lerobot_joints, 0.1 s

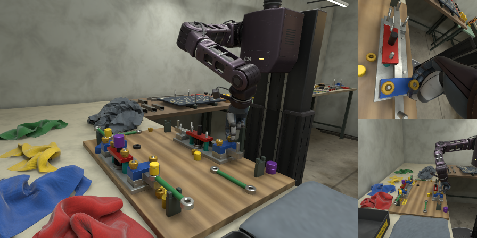R joints 85 -10 -117 86 -75 81 42, 338 97 90, 13 16 -98, -63 -75 -21, 24, tips 12 21 104, 19 57 105, 5 58 105, -8 34 55, -18 33 50. Torso joints 728. Base. Camera 879 545 319, -58 -78 -25, -81 59 3
{"j1.pos": 85.3, "j2.pos": -9.7, "j3.pos": -117.0, "j4.pos": 86.3, "j5.pos": -74.9, "j6.pos": 81.4, "j7.pos": 42.1, "grip.pos": 30, "thumb_x.pos": 12.4, "thumb_y.pos": 20.8, "thumb_z.pos": 104.4, "index_x.pos": 19.4, "index_y.pos": 57.5, "index_z.pos": 105.3, "middle_x.pos": 5.0, "middle_y.pos": 58.0, "middle_z.pos": 104.8, "ring_x.pos": -8.4, "ring_y.pos": 33.9, "ring_z.pos": 55.2, "little_x.pos": -18.0, "little_y.pos": 32.7, "little_z.pos": 49.9, "t1.pos": 728.2, "forward.pos": 0.0, "left.pos": 0.0, "turn_left.pos": 0.0}

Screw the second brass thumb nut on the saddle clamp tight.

{"j1.pos": 85.3, "j2.pos": -9.6, "j3.pos": -117.0, "j4.pos": 86.4, "j5.pos": -74.9, "j6.pos": 81.2, "j7.pos": 42.3, "grip.pos": 23, "thumb_x.pos": 12.4, "thumb_y.pos": 25.8, "thumb_z.pos": 104.4, "index_x.pos": 19.4, "index_y.pos": 52.5, "index_z.pos": 105.4, "middle_x.pos": 5.0, "middle_y.pos": 54.0, "middle_z.pos": 104.8, "ring_x.pos": -8.3, "ring_y.pos": 33.8, "ring_z.pos": 54.6, "little_x.pos": -17.9, "little_y.pos": 32.8, "little_z.pos": 49.9, "t1.pos": 728.2, "forward.pos": 0.0, "left.pos": 0.0, "turn_left.pos": 0.0}
